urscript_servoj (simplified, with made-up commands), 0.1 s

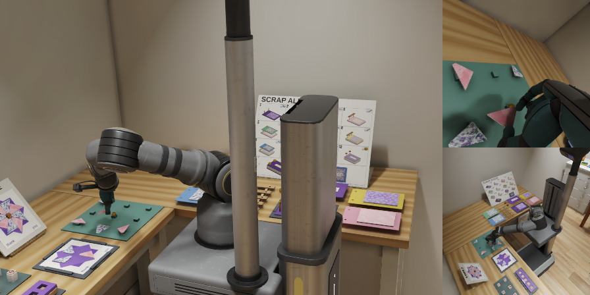R joints -58 62 -72 118 57 27 21, 478 -102 45, 0 -1 -100, 49 -87 1, 17, tips 14 18 91, 14 58 92, 5 37 55. Torso joints 533. Base. Camera -411 1058 734, 38 -86 -34, -92 -39 -5
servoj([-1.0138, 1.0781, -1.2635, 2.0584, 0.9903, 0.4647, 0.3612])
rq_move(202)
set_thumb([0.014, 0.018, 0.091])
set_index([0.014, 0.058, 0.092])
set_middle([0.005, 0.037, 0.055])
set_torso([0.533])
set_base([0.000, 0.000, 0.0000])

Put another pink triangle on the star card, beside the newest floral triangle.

servoj([-1.2315, 1.1344, -1.3109, 2.0914, 0.9523, 0.5486, 0.5324])
rq_move(249)
set_thumb([0.014, 0.021, 0.090])
set_index([0.015, 0.053, 0.090])
set_base([0.000, 0.000, 0.0001])
